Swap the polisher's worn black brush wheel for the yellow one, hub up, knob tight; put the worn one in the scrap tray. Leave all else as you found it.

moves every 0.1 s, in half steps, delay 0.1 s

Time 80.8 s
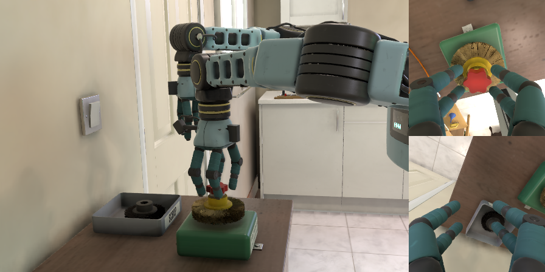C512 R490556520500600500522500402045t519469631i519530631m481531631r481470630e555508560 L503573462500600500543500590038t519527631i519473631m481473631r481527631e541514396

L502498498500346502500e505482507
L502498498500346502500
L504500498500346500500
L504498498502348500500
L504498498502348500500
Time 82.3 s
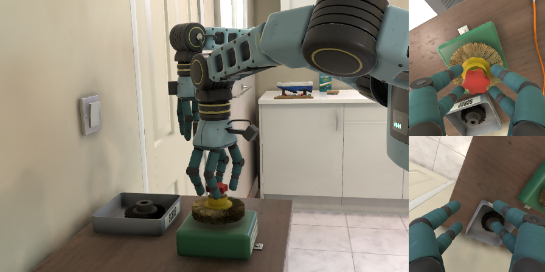C512 R490556520500600500522500402045t519469631i519530631m481531631r481470630e555508560 L503573462500600500448500415038t519527631i519473631m481473631r481527631e545503399

L504498498500392500500e510482515
hold
L502498498500472500500
hold
hold
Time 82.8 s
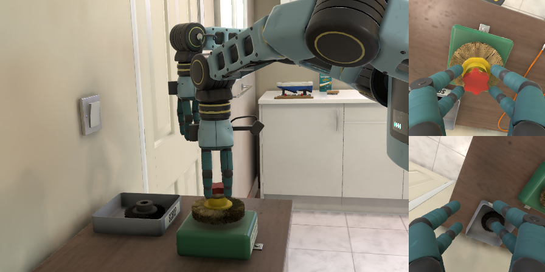C512 R490556520500600500522500402045t519469631i519530631m481531631r481470630e555508560 L503573462500600500502500400038t519527631i519473631m481473631r481527631e546500401

hold
L504500498502504500500t500494500i500505500m500506500r500495500
L504500498502510500500t500488500i500511500m500512500r500489500
L504498498502522500500t500488500i500512500m500512500r500489500
L504498498500540500500t500495500i500507500m500505500r500490500
L504498498500574500500t500496500i500499500m500506500r500496500
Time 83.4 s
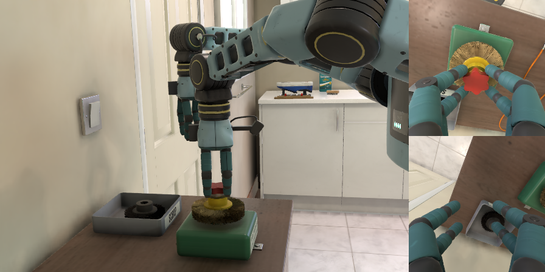C512 R490556520500600500522500402045t519469631i519530631m481531631r481470630e555508560 L503573462500600500498500400020t519518631i519481631m481480631r481519631e546500401

L504500498500608500500t500497499i500503499m500504499
L504500498500634502500t499492497i500510497m500511496r500492497
L504500498500646502500t499488495i500517494m500518493r500485494
L504498498500652502500t499487495i500518493m500520492r500483493
L504498496498654500500m500519492
